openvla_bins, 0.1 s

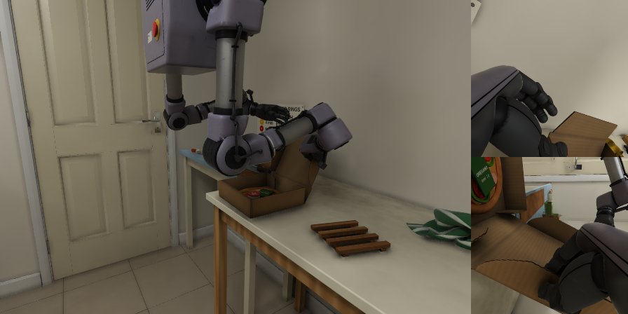R 290 10 930, 49 46 74, -70 -30 65, 0, tips 15 40 123, 21 52 124, 5 51 125, -11 52 122, -30 57 109. L 209 -185 1151, 45 46 -77, -88 12 -45, 35, tips 15 -22 124, 23 -72 125, 5 -72 125, -13 -72 122, -33 -73 109. Base. Camera 370, 2 -98 -22

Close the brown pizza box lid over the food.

128 128 128 128 128 128 0 128 128 128 128 128 128 128 128 128 128 128 128 128 128 128 129 128 128 128 128 128 93 128 128 128 128 128 128 128 128 128 128 128 128 128 128 128 128 128 128
